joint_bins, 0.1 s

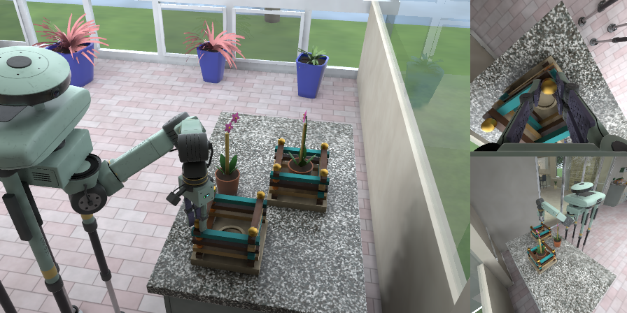R joints -37 113 61 98 61 113 55, 628 -132 159, 0 0 -100, -79 62 0, 24. Torso joints 611. Base. Camera 854 -908 967, -13 80 -59, 99 16 0

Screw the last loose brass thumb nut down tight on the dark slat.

129 127 127 128 129 129 169 43 128 128 128 128
